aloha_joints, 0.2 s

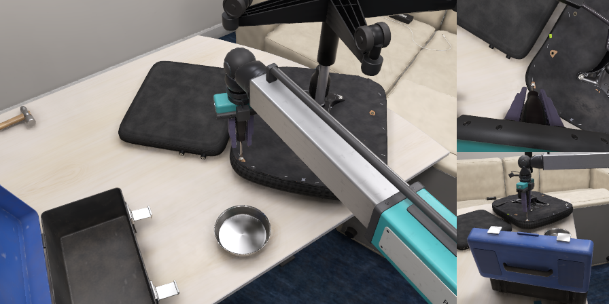R joints 3 88 363 0 -88 -159, 930 -39 147, 0 0 -100, -40 -92 0, 32. Torso joints 685. Camera 239 413 1070, 56 -33 -76, -54 -84 -3
[0.045, 1.536, 0.363, 0.002, -1.537, -2.777, 0.25, 0.685]

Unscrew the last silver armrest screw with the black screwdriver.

[0.045, 1.538, 0.362, 0.002, -1.539, -2.895, 0.00, 0.685]
